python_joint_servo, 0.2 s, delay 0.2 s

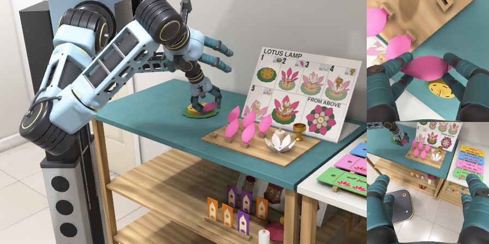R joints -13 56 46 127 -59 94 -133, 343 -274 459, 25 78 -57, 96 -26 5, 112, tips 19 -66 131, 19 66 131, -19 66 131, -19 -66 131. L joints -35 23 7 130 2 -80 21, 317 372 103, 30 30 -91, -93 -12 -34, 45, tips 19 31 131, 19 -30 131, -19 -32 131, -19 31 131. Torso joints 837. Base. Camera 436 -1296 739, -12 91 -38, 99 11 -6
right.servo_j([-0.228, 0.973, 0.807, 2.223, -1.035, 1.638, -2.322])
right.gripper.move(0.112)
right.move_thumb(0.019, -0.066, 0.131)
right.move_index(0.019, 0.066, 0.131)
right.move_middle(-0.019, 0.066, 0.131)
right.move_ring(-0.019, -0.066, 0.131)
left.servo_j([-0.616, 0.403, 0.124, 2.277, 0.042, -1.404, 0.362])
left.gripper.move(0.045)
left.move_thumb(0.019, 0.031, 0.131)
left.move_index(0.019, -0.030, 0.131)
left.move_middle(-0.019, -0.032, 0.131)
left.move_ring(-0.019, 0.031, 0.131)
torso.move(0.837)
base.move(0.000, 0.000, 0.000)

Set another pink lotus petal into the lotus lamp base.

right.servo_j([-0.228, 0.974, 0.807, 2.223, -1.035, 1.638, -2.321])
left.servo_j([-0.791, 0.756, 0.479, 2.098, 0.898, -1.301, -0.513])
left.gripper.move(0.030)
left.move_thumb(0.019, 0.028, 0.130)
left.move_index(0.019, -0.027, 0.130)
left.move_middle(-0.019, -0.028, 0.130)
left.move_ring(-0.019, 0.028, 0.130)
base.move(0.000, 0.000, -0.001)
